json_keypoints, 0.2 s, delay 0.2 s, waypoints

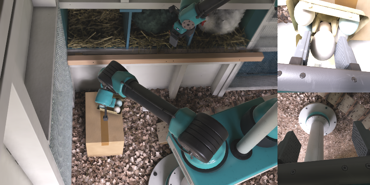R 530 0 900, 0 0 -100, 34 -94 0, 94. L 612 316 341, 27 -27 -92, 60 80 -6, 44. Camera -242 655 1929, 46 -29 -84, -40 -91 9
{"right": {"points": [530.4, 0.1, 1019.8, 511.0, 53.8, 899.8, 549.8, -53.4, 899.7]}, "left": {"points": [579.4, 349.2, 451.4, 630.9, 341.8, 338.6, 592.7, 290.9, 342.6]}}

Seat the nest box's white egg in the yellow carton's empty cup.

{"right": {"points": [530.3, 0.2, 1019.8, 510.9, 53.8, 899.8, 549.7, -53.4, 899.8]}, "left": {"points": [580.2, 347.1, 423.5, 631.6, 339.0, 311.2, 596.3, 290.0, 314.8]}}
